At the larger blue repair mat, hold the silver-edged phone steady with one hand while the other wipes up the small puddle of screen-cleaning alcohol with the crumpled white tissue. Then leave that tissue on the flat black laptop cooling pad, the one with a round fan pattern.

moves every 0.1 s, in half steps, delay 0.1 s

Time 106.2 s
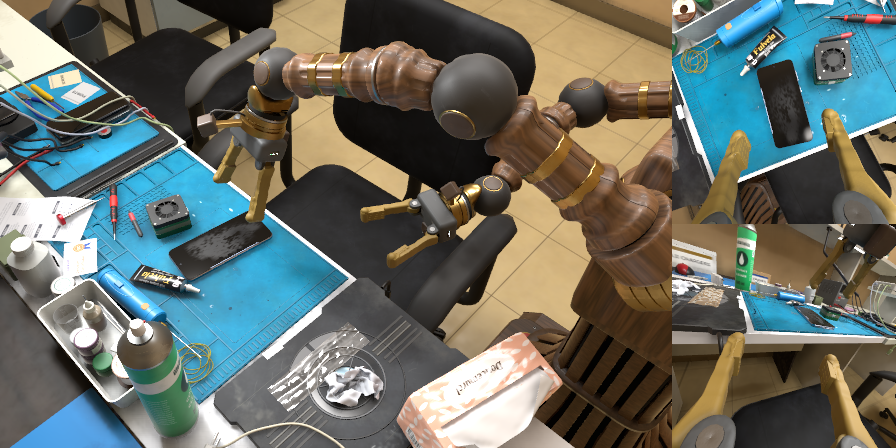C548 R520692411408509463462500593092e626674482 L464673415466591475441500581089e544599383

hold
hold
hold
hold
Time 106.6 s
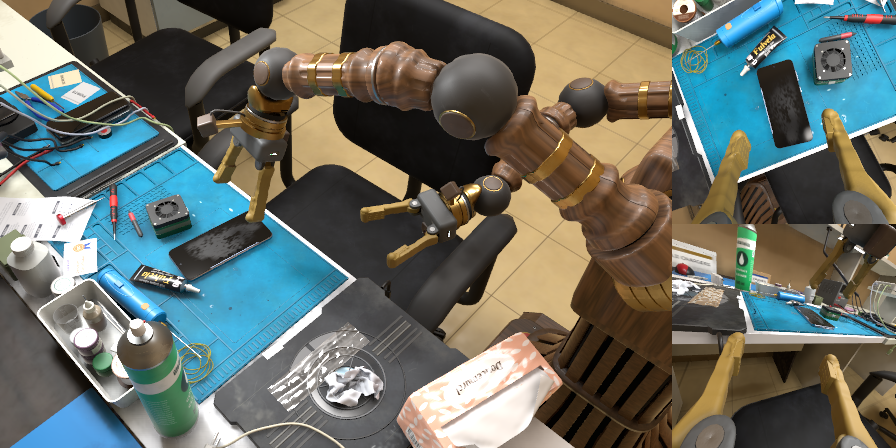C548 R520692411408509463462500593092e626674482 L464673415466591475441500581089e544599383

hold
hold
hold
hold
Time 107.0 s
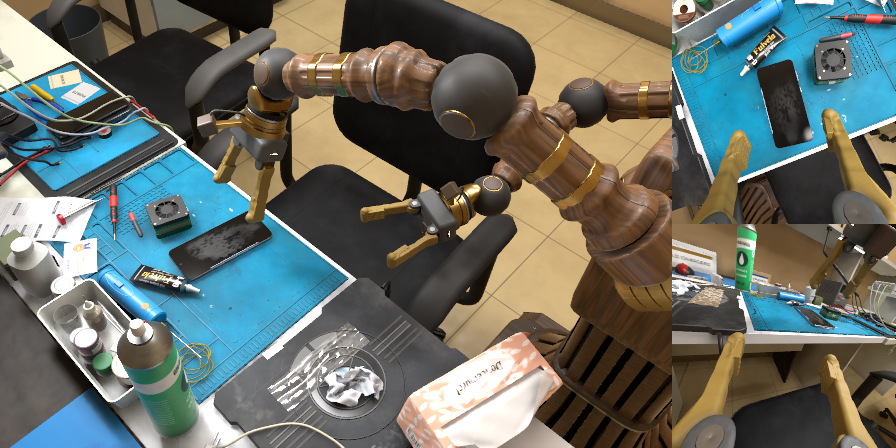C548 R520692411408509463462500593092e626674482 L464673415466591475441500581089e544599383

done
